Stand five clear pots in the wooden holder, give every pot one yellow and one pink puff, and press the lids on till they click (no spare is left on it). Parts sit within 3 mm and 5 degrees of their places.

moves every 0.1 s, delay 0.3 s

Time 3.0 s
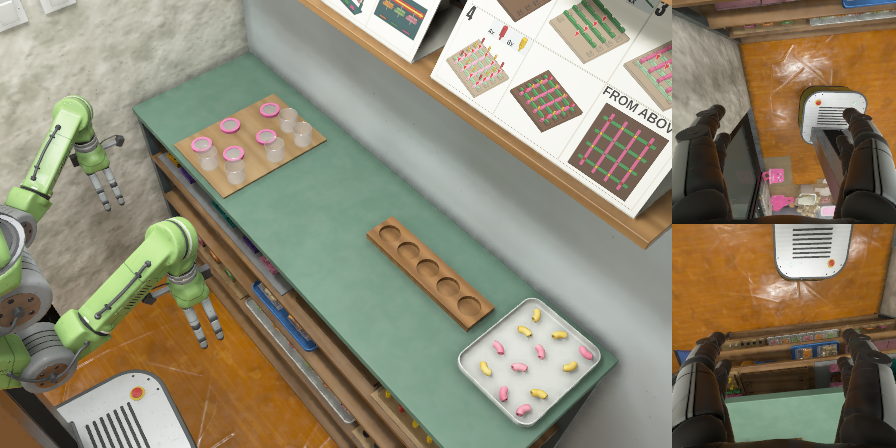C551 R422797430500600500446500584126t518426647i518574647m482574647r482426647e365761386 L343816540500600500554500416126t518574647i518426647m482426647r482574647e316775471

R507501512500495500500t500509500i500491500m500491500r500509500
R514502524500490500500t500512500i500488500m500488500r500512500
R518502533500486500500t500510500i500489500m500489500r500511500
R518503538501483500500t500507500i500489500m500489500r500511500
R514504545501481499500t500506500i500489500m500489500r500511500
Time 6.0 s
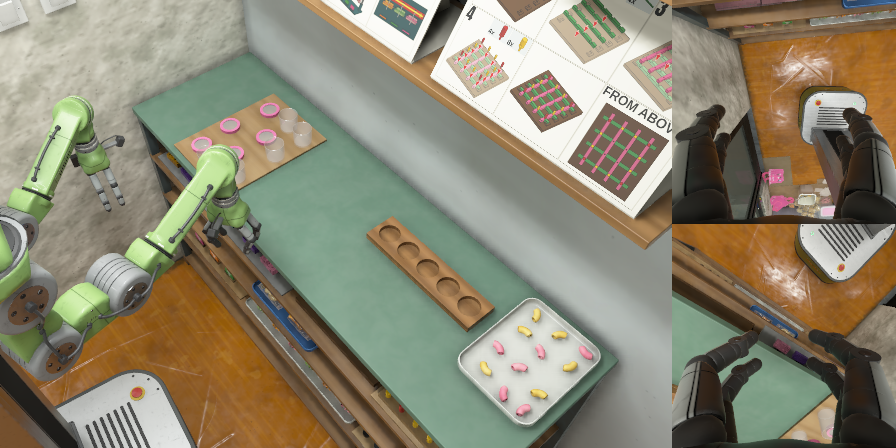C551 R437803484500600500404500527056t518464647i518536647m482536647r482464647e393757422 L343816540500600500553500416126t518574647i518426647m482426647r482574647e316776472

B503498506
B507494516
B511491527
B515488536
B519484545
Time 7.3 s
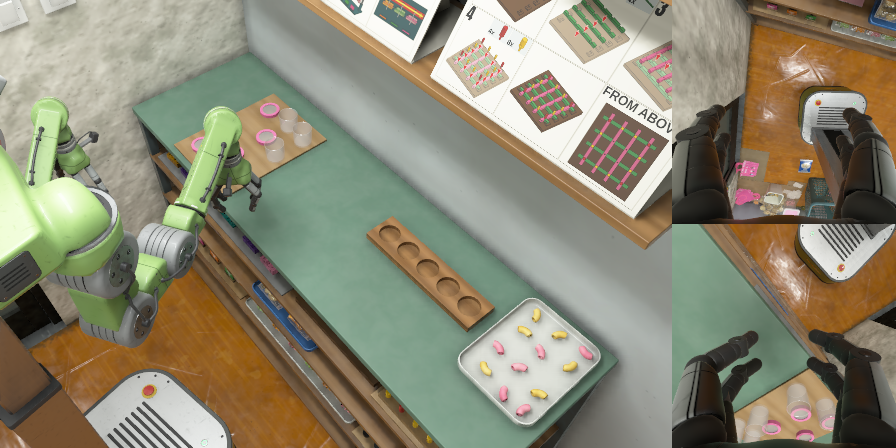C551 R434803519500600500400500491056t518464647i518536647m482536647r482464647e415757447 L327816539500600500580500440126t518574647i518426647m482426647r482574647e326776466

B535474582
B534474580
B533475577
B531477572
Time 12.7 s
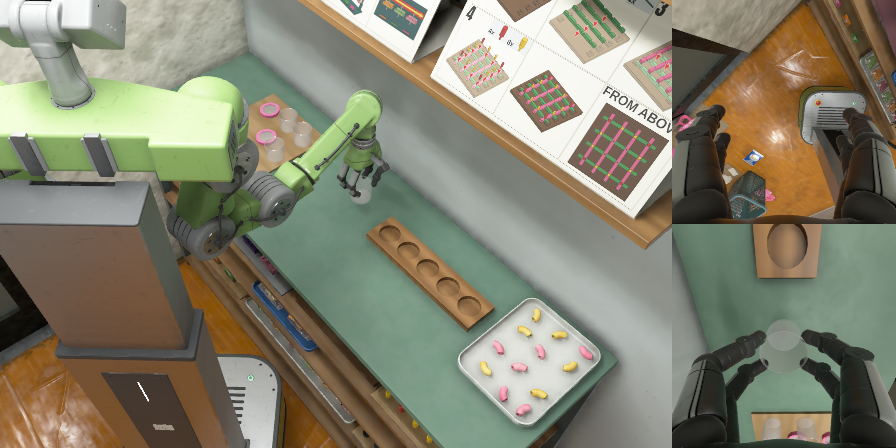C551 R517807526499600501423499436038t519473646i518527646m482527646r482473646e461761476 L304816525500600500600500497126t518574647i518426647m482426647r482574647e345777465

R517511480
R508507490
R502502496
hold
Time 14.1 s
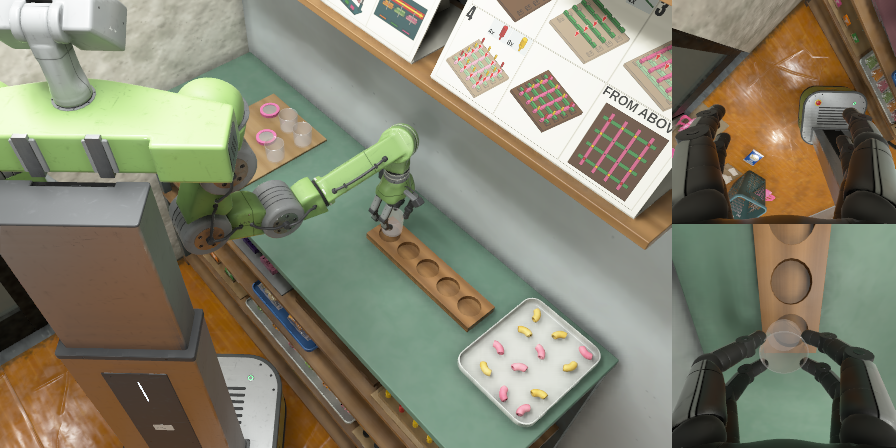C551 R532813509500600500423500436038t519473646i518527646m482527646r482473646e465763473 L304816525500600500600500497126t518574647i518426647m482426647r482574647e345777465

R498500495
R497500491
R497499492500501500500
R498499495
R499501497i501485497m501485496r501516496
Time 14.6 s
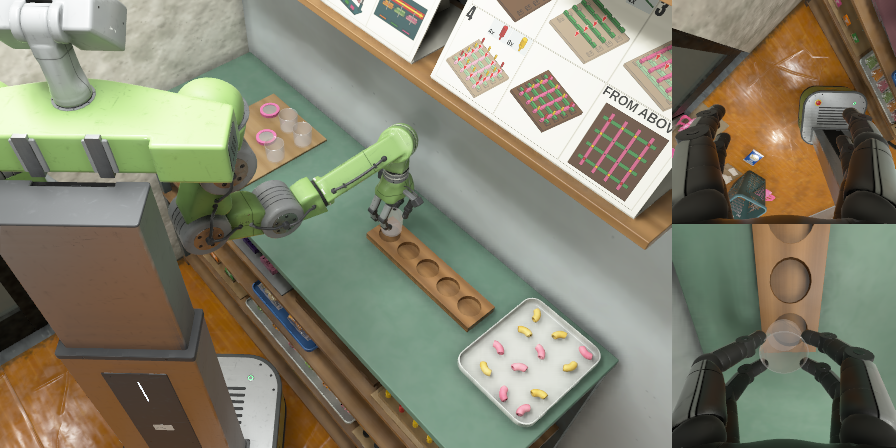C551 R531813508500600500423500436038t519473646i518527646m482527646r482473646e464763472 L304816525500600500600500497126t518574647i518426647m482426647r482574647e345777465

R500503498
R500505499i501485496m501485496r501516496
R499506500
R499506499
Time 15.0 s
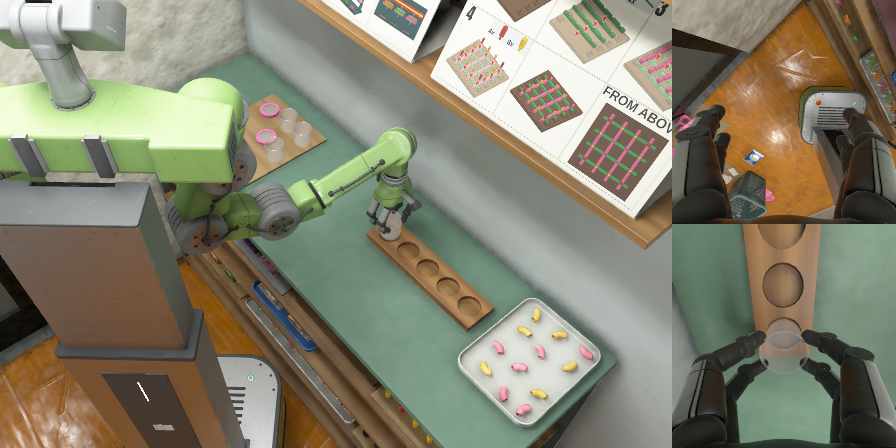C551 R531813507500600500422500437038t519473646i518527646m482527646r482473646e463763472 L304816525500600500600500497126t518574647i518426647m482426647r482574647e345777465

R500506499
R500507499
R499506499i501485496m501485496r501515496
R499503499i501485496m501485496r501515496
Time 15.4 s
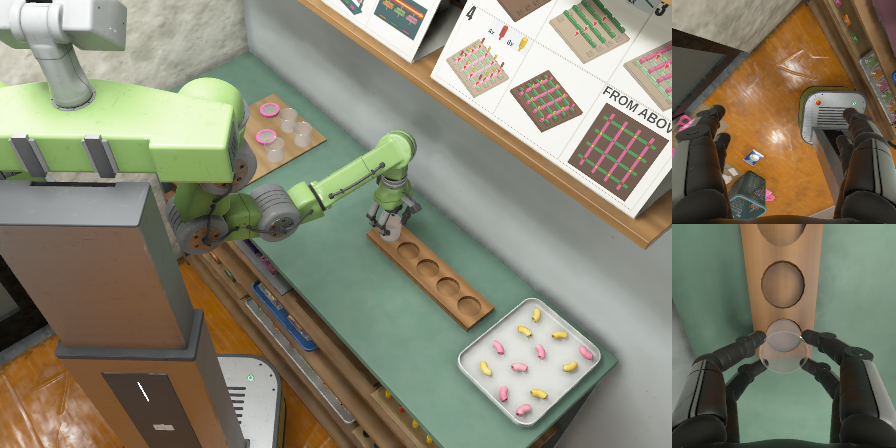C551 R531816507500600500422500437038t519473646i518527646m482527646r482473646e463764472 L304816525500600500600500497126t518574647i518426647m482426647r482574647e345777465

Ri501485496m501485496r501516496
Ri501485496m501485496r501516496
Ri501485496m501486496r501516496
Rt499507498i501488497m501489497r501512497
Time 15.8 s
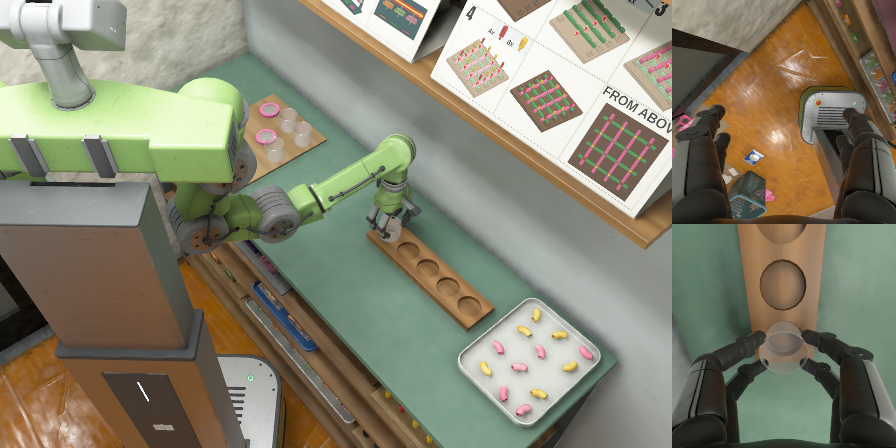C551 R531818507500600500422500437038t519473646i518527646m482527646r482473646e463765472 L304816525500600500600500497126t518574647i518426647m482426647r482574647e345777465

Rt500502499i500496499m500496499r500504499
Rt500499500i500501500m500501500r500499500
Rt500499500i500501500m500501500r500499500
Rt500499500i500502500m500502500r500499500
Rt500498500i500502500m500502500r500498500
Rt500495500i500505500m500505500r500495500
Rt500494500i500506500m500505500r500495500
Rt500496500i500504500
hold
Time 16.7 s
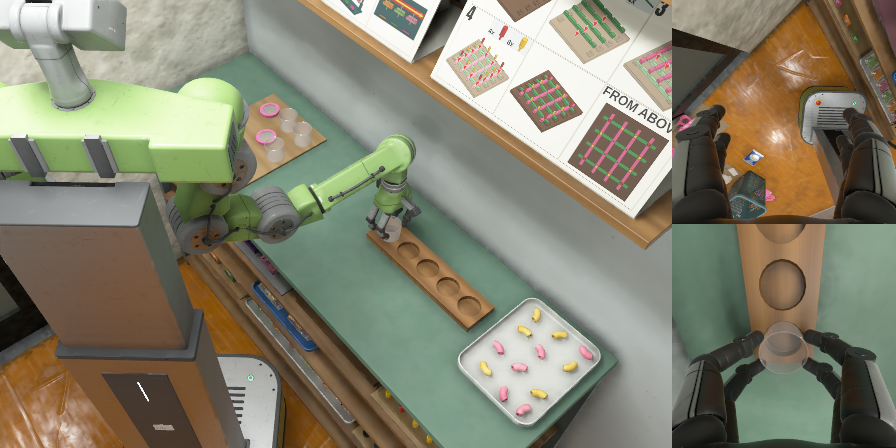C551 R531818507500600500422500437045t519469646i518531646m482530646r482469646e463765472 L304816525500600500600500497126t518574647i518426647m482426647r482574647e345777465

R500497500t500499501i500502501m500503501r500498501
R498487502
R495476507i500501500
R487474518m500501500
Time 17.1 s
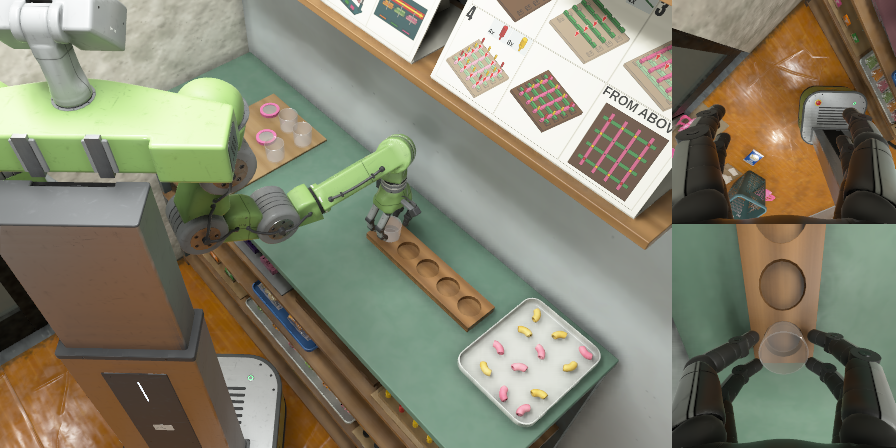C551 R531818507500600500422500437054t519465646i518535646m482534646r482465646e463765472 L304816525500600500600500497126t518574647i518426647m482426647r482574647e345777465

R479479530
R471488542
R465496551
R462500555
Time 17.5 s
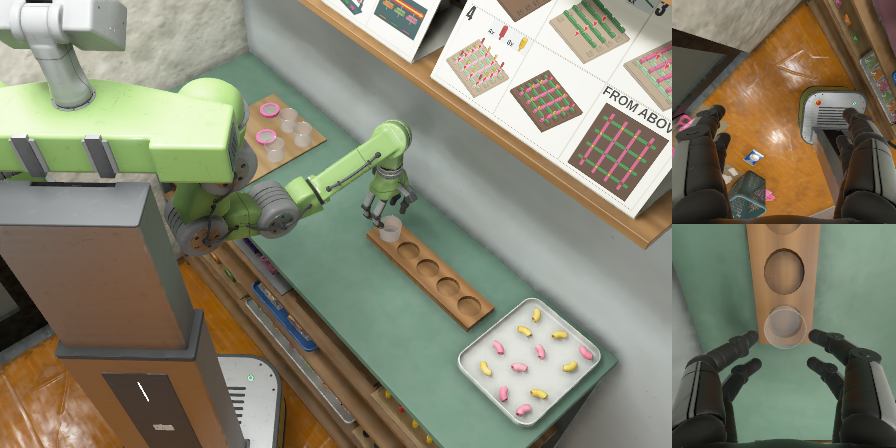C551 R526809514500600500422500437055t519464647i518536647m482536647r482464647e462762474 L304816525500600500600500497126t518574647i518426647m482426647r482574647e345777465

R463500555
R463500555
R462500554
R462499554
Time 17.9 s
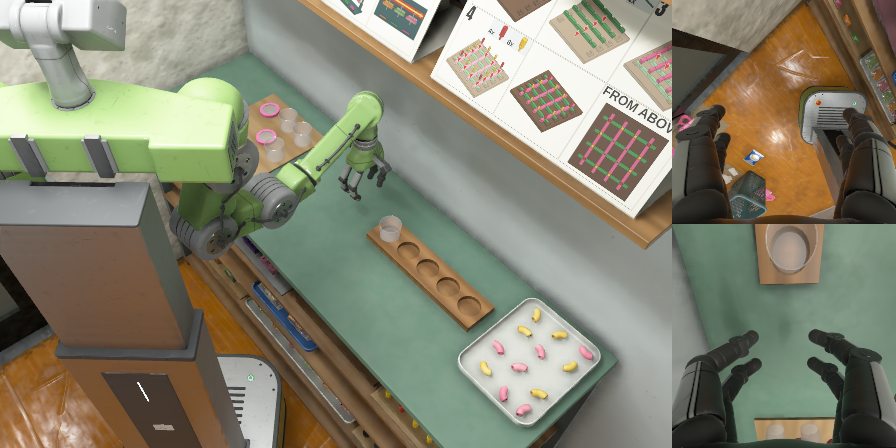C551 R511808537501600499422500437055t519464647i518536647m482536647r482464647e461762481 L304816525500600500600500497126t518574647i518426647m482426647r482574647e345777465

R463499555
R463499555
R463499555
R463499555
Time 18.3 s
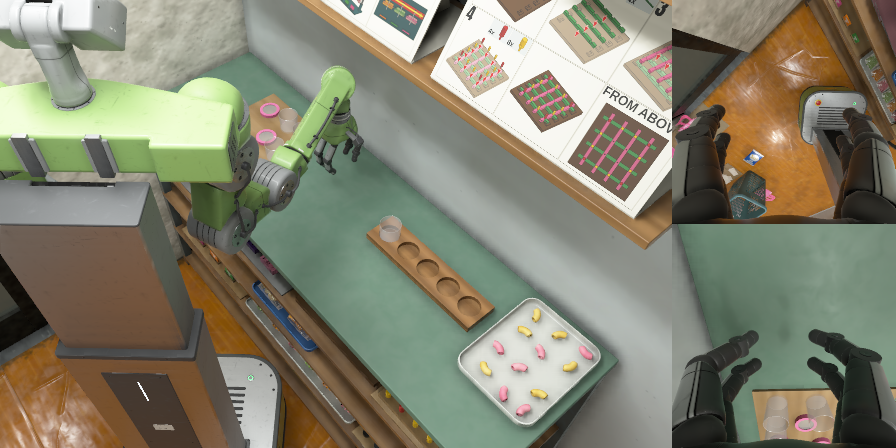C551 R495808560500600499422499437055t519464647i518536647m482536647r482464647e460762494 L304816525500600500600500497126t518574647i518426647m482426647r482574647e345777465

R463499555
R462499555
R463499554
R466499550
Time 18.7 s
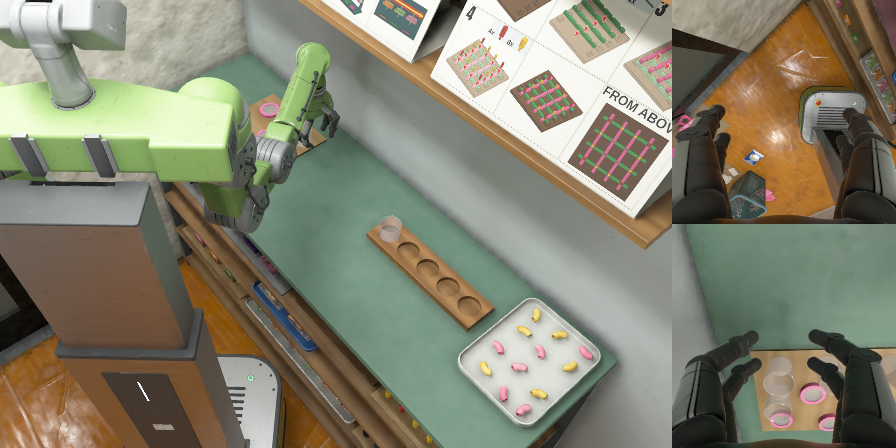C551 R479808584500600498422499437055t519464647i518536647m482536647r482464647e458758512 L304816525500600500600500497126t518574647i518426647m482426647r482574647e345777465

R470499544
R478498533
R485498523
R493498511
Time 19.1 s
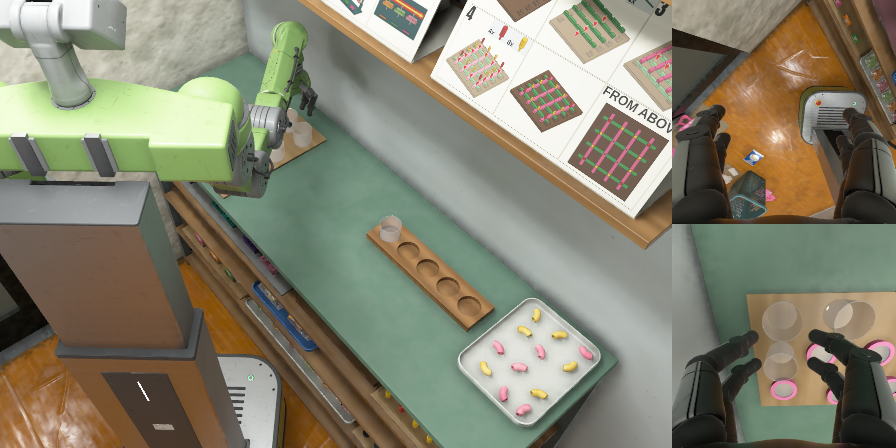C551 R465808605500600498422499437055t519464647i518536647m482536647r482464647e454749530 L304816526500600500600500497126t518574647i518426647m482426647r482574647e345777465

R499499503
hold
R501499499
hold
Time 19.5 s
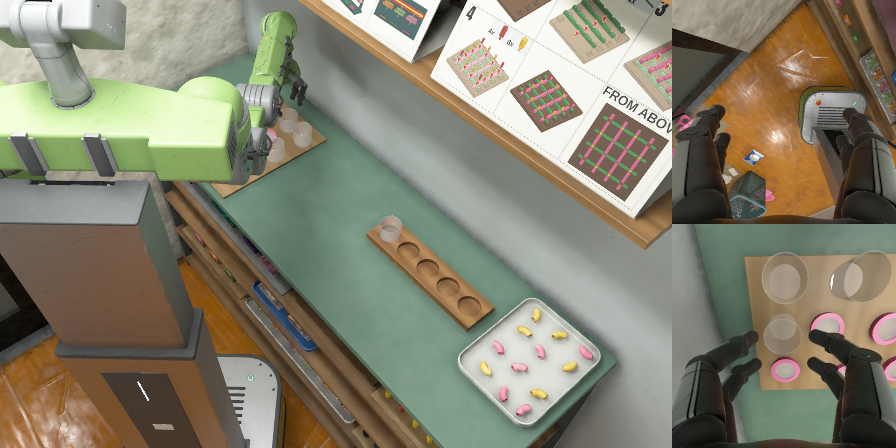C551 R461808611500600499422500437055t519464647i518536647m482536647r482464647e452744535 L304816525500600500600500497126t518574647i518426647m482426647r482574647e345777465

hold
R501499499
hold
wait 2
R501510498e501498499
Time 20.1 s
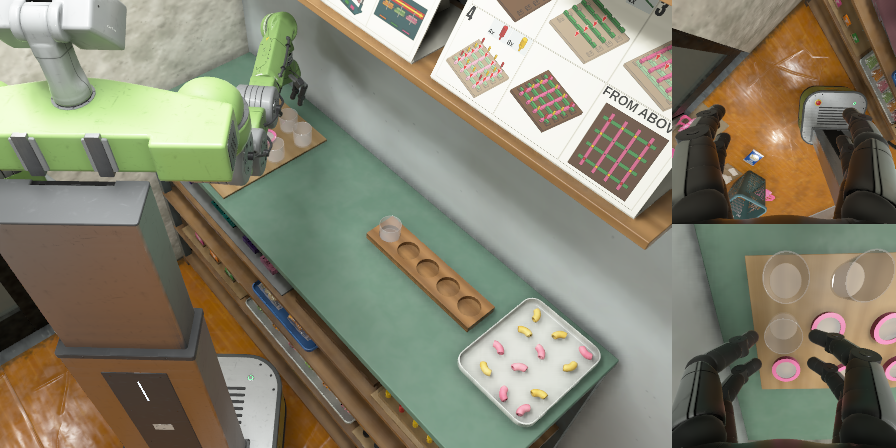C551 R461808612500600500422500437055t519464647i518536647m482536647r482464647e452745535 L304816525500600500600500497126t518574647i518426647m482426647r482574647e345777465

R502520497t500503500i500497500m500497500r500503500
R501523497t500509500i500492500m500491500r500509500
R501519498t500512500i500488500m500488500r500512500
R500512499t500502499i500497499m500497499r500504499
R500506498t500505498i500492498m500492498r500508498
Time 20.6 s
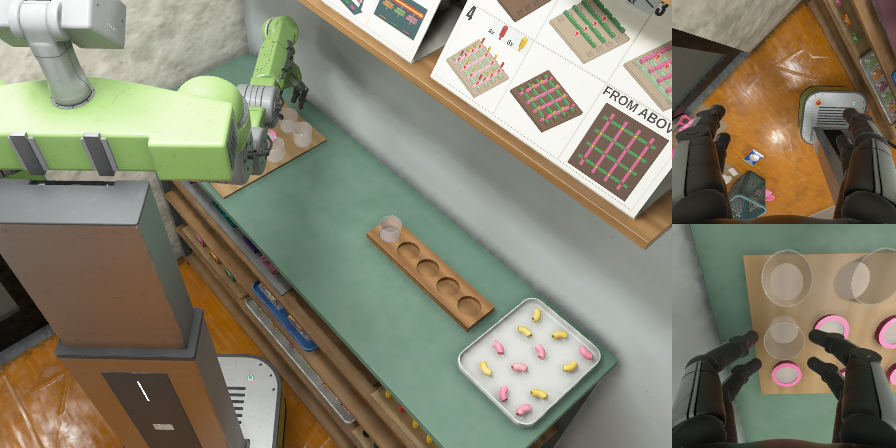C551 R461814611500600499422500437053t519466647i518535647m482535647r482465647e452745535 L304816525500600500600500497126t518574647i518426647m482426647r482574647e345777465

R500503498t499509497i500487496m500486496r500513496
Rt499512497i500484496m500483496r500516496
hold
Rr500515496
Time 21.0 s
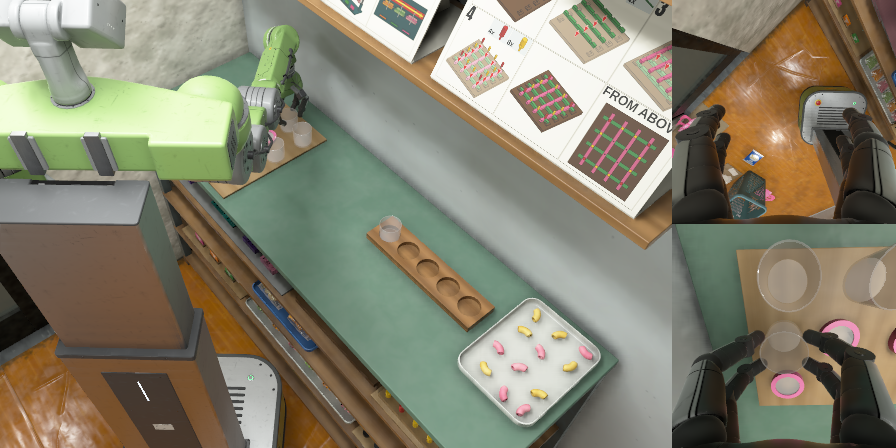C551 R462818611500600500422500437040t519472646i518528646m482529646r482472646e452746535 L304816525500600500600500497126t518574647i518426647m482426647r482574647e345777465

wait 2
R500486498
R500471498
R502457496
R506454490
R511465482
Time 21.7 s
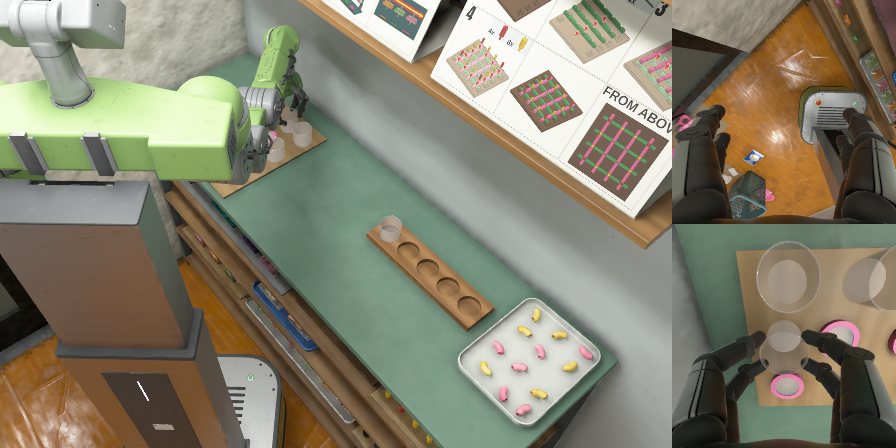C551 R462815611500600500422500437038t518473646i518527646m482528646r482473646e452746534 L304816526500600500600500497126t518574647i518426647m482426647r482574647e345777465

R516481475
R525493463
R533498452
R537500445
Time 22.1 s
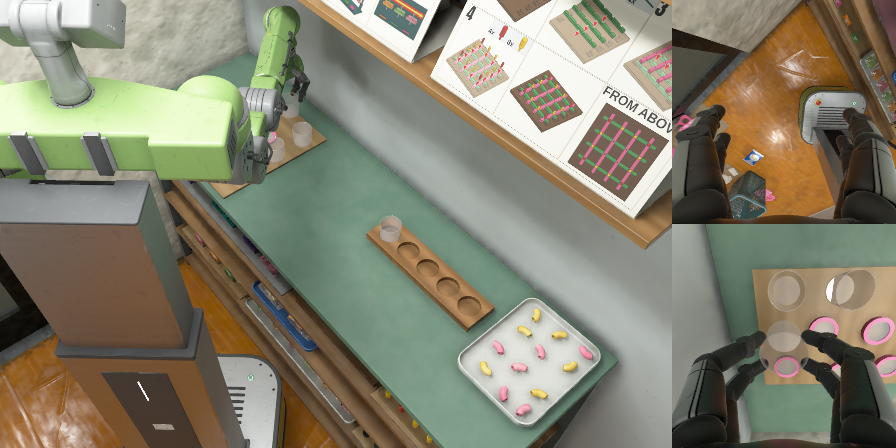C551 R465800606500600501422501437038t518473646i518527646m482528646r482473646e454746528 L304816525500600500600500497126t518574647i518426647m482426647r482574647e345777465

R538500443
R539500442
R539500443
R539500443
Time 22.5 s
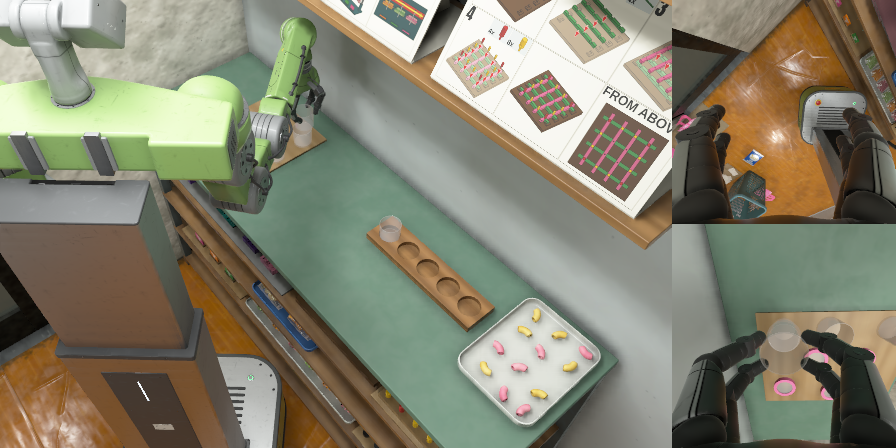C551 R478799587500600501422501437038t518473646i518527646m482528646r482473646e458754511 L304816525500600500600500497126t518574647i518426647m482426647r482574647e345777465

R538500443
R539500443
R539500443
R539500443
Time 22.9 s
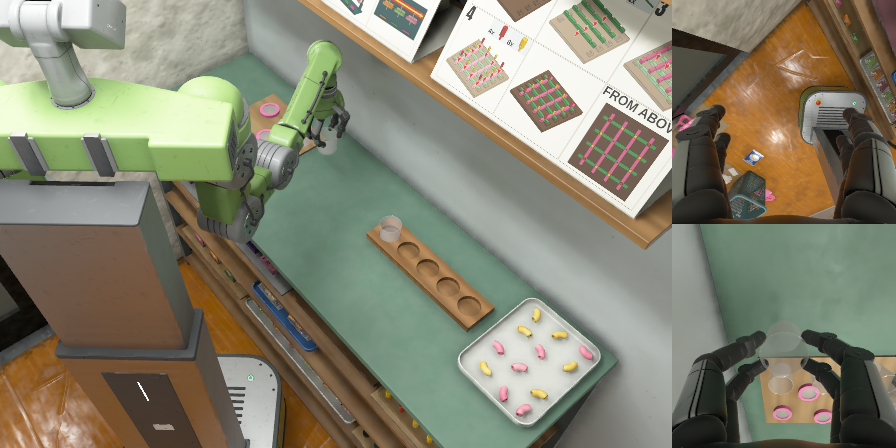C551 R495799563500600501422501437038t518473646i518527646m482528646r482473646e461756494 L304816525500600500600500497126t518574647i518426647m482426647r482574647e345777465

R538500443
R538500442
R539500442
R539500443
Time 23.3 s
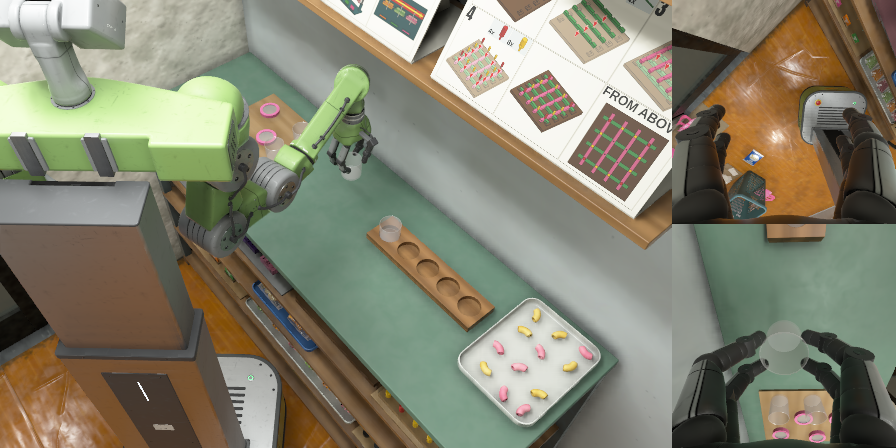C551 R511799539500600501422500437038t518473646i518527646m482528646r482473646e462757482 L304816525500600500600500497126t518574647i518426647m482426647r482574647e345777465

R539500443
R537500445
R534500449
R527501459
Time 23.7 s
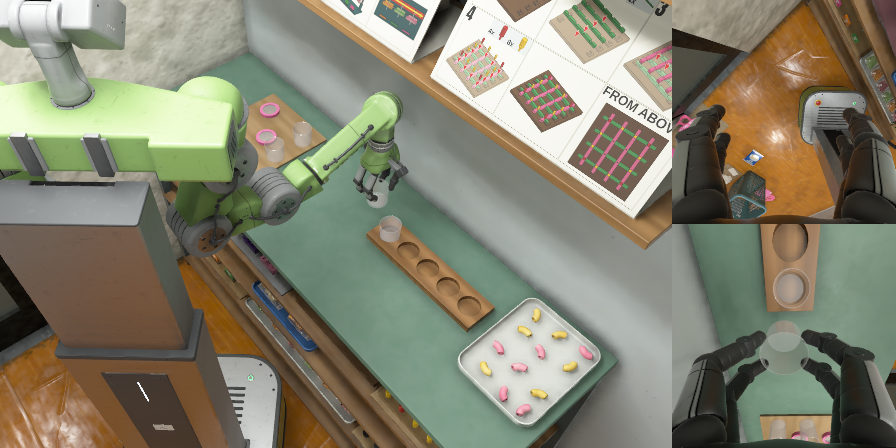C551 R527799516500600501422500437038t518473646i518527646m482528646r482473646e465755474 L304816525500600500600500497126t518574647i518426647m482426647r482574647e345777465

R519504470
R512515482
R506527490
R502529496
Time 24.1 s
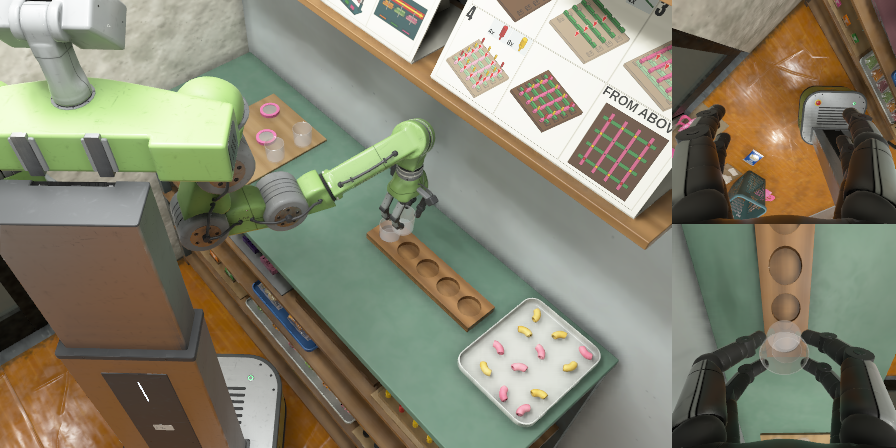C551 R540800497499600500422500437038t518473646i518527646m482528646r482473646e470754471 L304816525500600500600500497126t518574647i518426647m482426647r482574647e345777465

R500524499
R499513499
R499504499
hold
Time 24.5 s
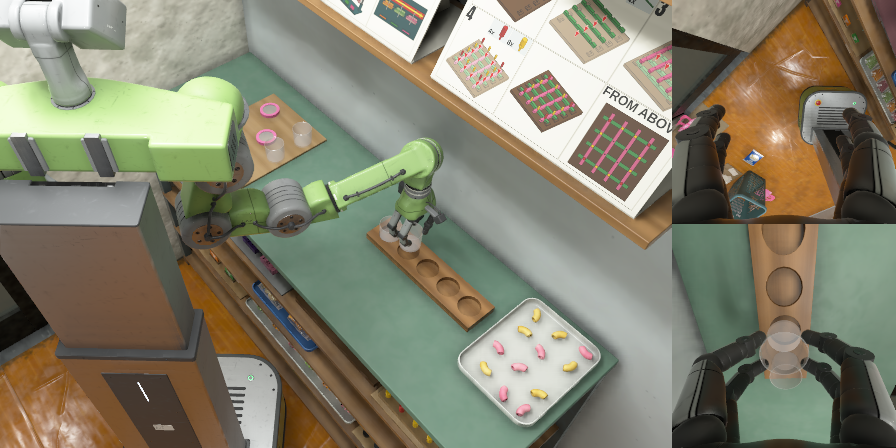C551 R542811493499600500422499437038t518473646i518527646m482528646r482473646e470760470 L304816525500600500600500497126t518574647i518426647m482426647r482574647e345777465

hold
hold
hold
hold
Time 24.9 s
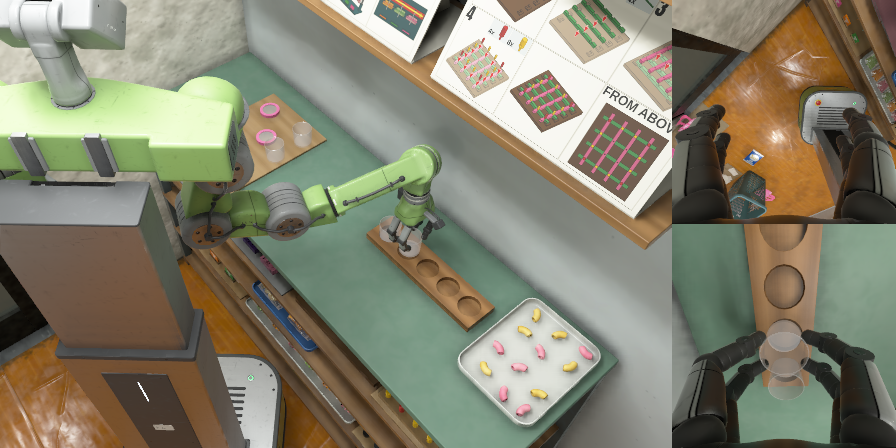C551 R542813493500600500422500437038t518473646i518527646m482528646r482473646e470761470 L304816525500600500600500497126t518574647i518426647m482426647r482574647e345777465

R499499499
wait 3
R499501499t500511497i499486497m499485496r499515496
R499503499i499486497m499485496r499515496
R499505499i499486497m499485496r499515496
R499506499i499485496m499485496r499515496
R499507499i499485496m499485496r499515496
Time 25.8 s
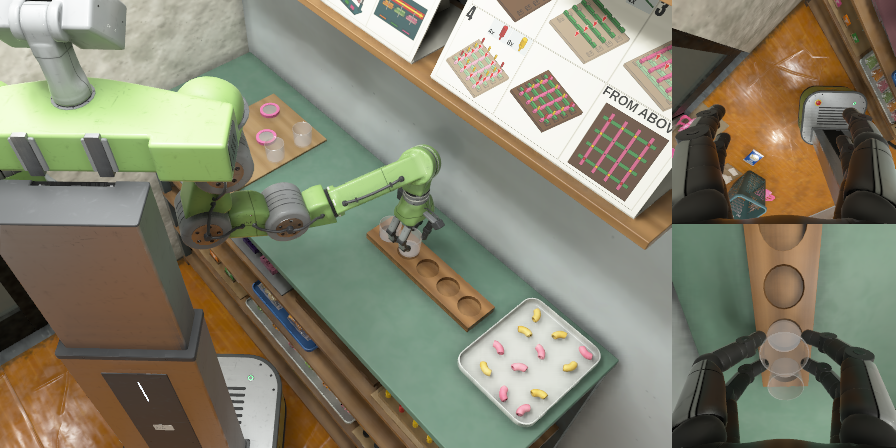C551 R542814493500600500422500437038t519473646i518527646m482528646r482473646e469761470 L304816525500600500600500497126t518574647i518426647m482426647r482574647e345777465

R499507499i499485496m499485496r499515496
R500506499i499485496m499485496r499515496
R499505499i499485496m499485496r499515496
R499503500i499485496m499485496r499515496
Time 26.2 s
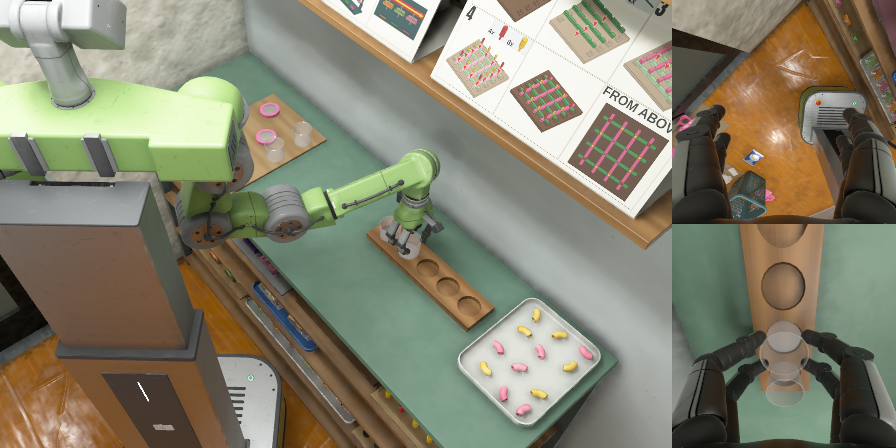C551 R542817493500600500422500437038t519473646i518527646m482528646r482473646e469763470 L304816525500600500600500497126t518574647i518426647m482426647r482574647e345777465

Ri499485496m499485496r499515496
Ri499485496m499484496r499515496
Ri499485496m499485496r499515496
Rt500508498i499489497m499488497r499511497
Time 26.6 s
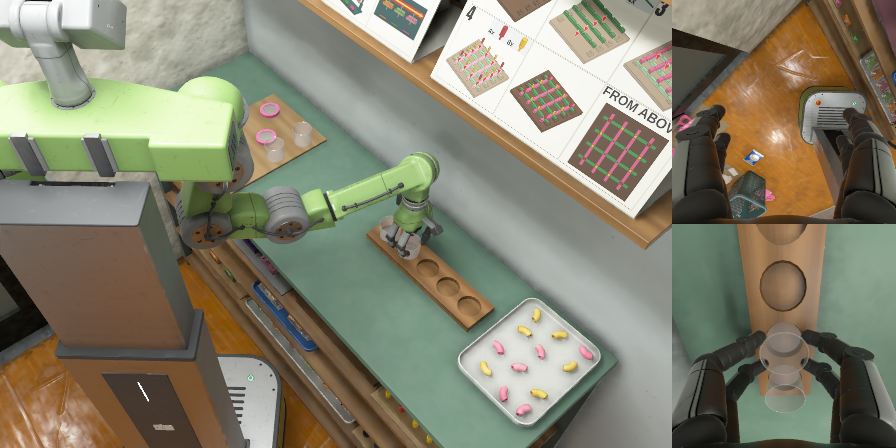C551 R542818493500600500422500437039t519473646i518528646m482528646r482472646e469763470 L304816525500600500600500497126t518574647i518426647m482426647r482574647e345777465

Rt500503499i500496499m500496499r500504499
Rt500499500i500501500m500501500r500499500
Rt500499500i500501500m500501500r500499500
Rt500498500i500502500m500502500r500498500
Rt500498500i500502500m500502500r500498500
Rt500495500i500505500m500505500r500495500
Rt500495500
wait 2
R499497499t500498500i500502500m500502500r500497500
R497487502
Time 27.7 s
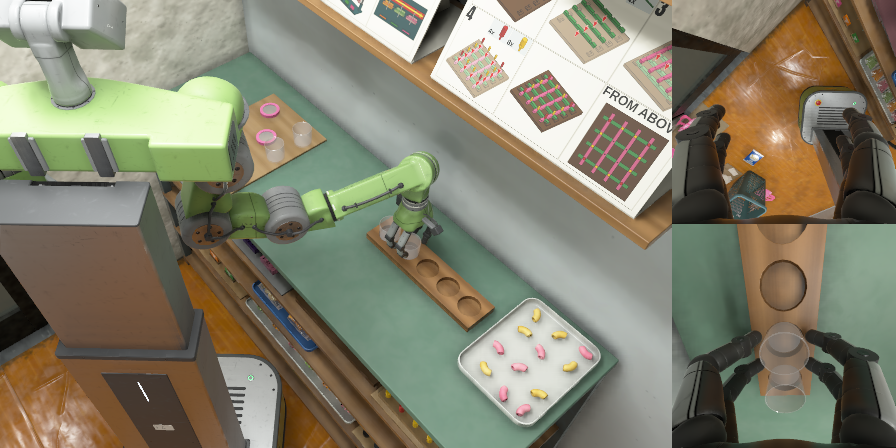C551 R542818493500600500422500437051t519467646i518533646m482534646r482467646e469763470 L304816525500600500600500497126t518574647i518426647m482426647r482574647e345777465

R494477506
R486474517
R476478528i500501501
R467487540
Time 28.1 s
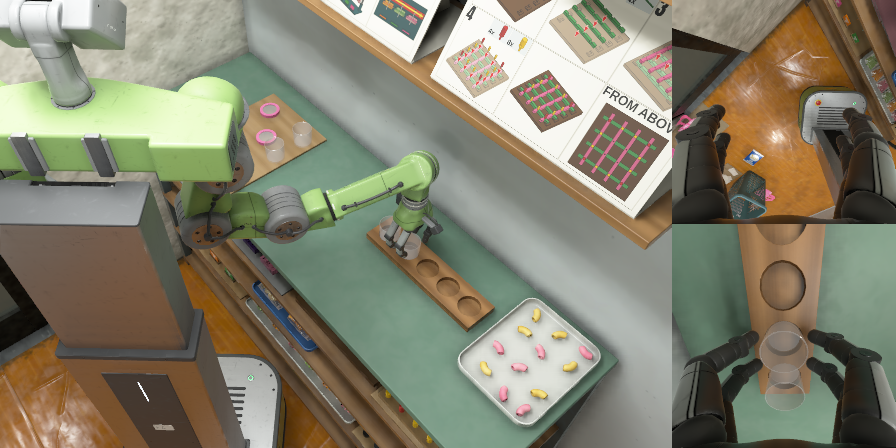C551 R541815494500600500422500437054t519465646i518535646m482535646r482465646e468762470 L304816525500600500600500497126t518574647i518426647m482426647r482574647e345777465

R461494547
R457498550
R455499550
R454499548
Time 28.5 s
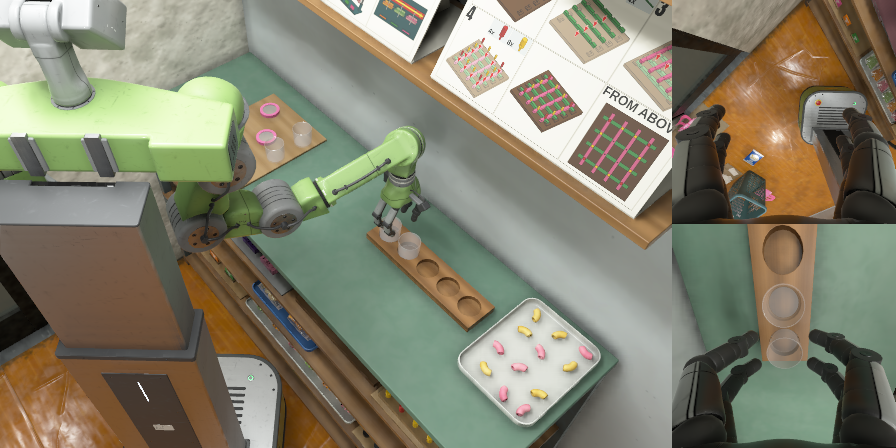C551 R531807507501600499422500437056t519464646i518536647m482536646r482464646e463760473 L304816525500600500600500497126t518574647i518426647m482426647r482574647e345777465

R452499546
R449499543
R447499540
R445498537
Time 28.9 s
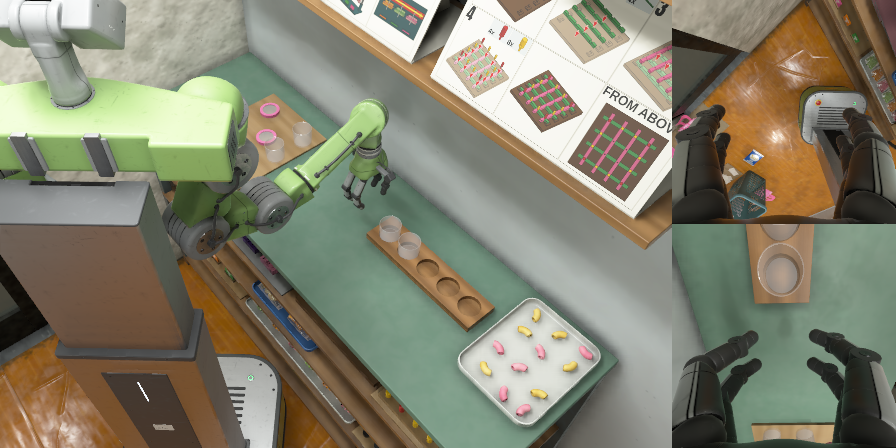C551 R512807528501600499422500437056t519464646i518536647m482536646r482464646e457762476 L304816525500600500600500497126t518574647i518426647m482426647r482574647e345777465

R443498533
R440498529
R438499524
R436499518
